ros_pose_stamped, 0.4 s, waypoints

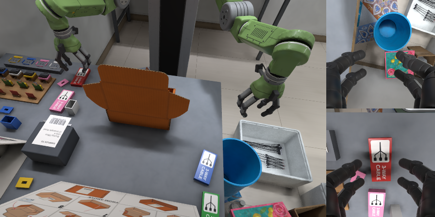R 434 -352 70, 0 0 -100, -2 100 0, 60, tips 19 -38 147, 18 38 147, -18 38 146, -18 -38 147. L 569 365 99, 0 0 -100, -21 98 0, 50, tips 18 33 147, 18 -33 147, -18 -33 147, -18 33 146. Base. Camera 1037 97 634, -61 -7 -79, -15 99 3
right_pose: {position: {x: 0.4339, y: -0.3519, z: 0.0695}, orientation: {x: -0.010, y: 1.000, z: 0.001, w: 0.002}}
right_gripper: {position: 0.0603}
right_thumb: {thumb_x: 0.0185, thumb_y: -0.0380, thumb_z: 0.1467}
right_index: {index_x: 0.0184, index_y: 0.0383, index_z: 0.1469}
right_middle: {middle_x: -0.0184, middle_y: 0.0382, middle_z: 0.1464}
right_ring: {ring_x: -0.0184, ring_y: -0.0382, ring_z: 0.1467}
left_pose: {position: {x: 0.5691, y: 0.3650, z: 0.0991}, orientation: {x: 0.108, y: -0.994, z: 0.000, w: 0.000}}
left_gripper: {position: 0.0495}
left_thumb: {thumb_x: 0.0183, thumb_y: 0.0325, thumb_z: 0.1468}
left_index: {index_x: 0.0184, index_y: -0.0330, index_z: 0.1465}
left_middle: {middle_x: -0.0184, middle_y: -0.0331, middle_z: 0.1466}
left_ring: {ring_x: -0.0184, ring_y: 0.0329, ring_z: 0.1463}
base: {forward: 0.0000, left: 0.0000, turn_left: 0.000}

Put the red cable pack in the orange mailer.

right_pose: {position: {x: 0.4341, y: -0.3502, z: 0.0148}, orientation: {x: -0.014, y: 1.000, z: 0.000, w: 0.001}}
right_gripper: {position: 0.0608}
right_thumb: {thumb_x: 0.0185, thumb_y: -0.0382, thumb_z: 0.1467}
right_index: {index_x: 0.0184, index_y: 0.0386, index_z: 0.1470}
right_middle: {middle_x: -0.0184, middle_y: 0.0386, middle_z: 0.1465}
right_ring: {ring_x: -0.0184, ring_y: -0.0378, ring_z: 0.1467}
left_pose: {position: {x: 0.5700, y: 0.3649, z: 0.0990}, orientation: {x: 0.108, y: -0.994, z: -0.001, w: 0.000}}
left_gripper: {position: 0.0492}
left_thumb: {thumb_x: 0.0183, thumb_y: 0.0319, thumb_z: 0.1468}
left_index: {index_x: 0.0184, index_y: -0.0331, index_z: 0.1465}
left_middle: {middle_x: -0.0184, middle_y: -0.0332, middle_z: 0.1465}
left_ring: {ring_x: -0.0184, ring_y: 0.0321, ring_z: 0.1462}
base: {forward: -0.0001, left: 0.0001, turn_left: 0.000}
